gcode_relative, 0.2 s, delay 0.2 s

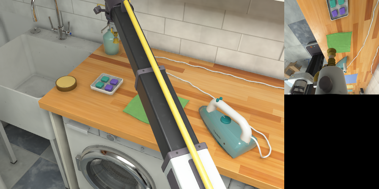R 692 -658 301, 0 0 -100, -2 -100 0, 40. Camera 189 197 867, 32 -70 -65, -91 -42 1

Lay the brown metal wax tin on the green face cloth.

G91 G1 X39.6 Y4.0 Z-25.0 A-0.1 B-0.6 C-5.6 S40.0
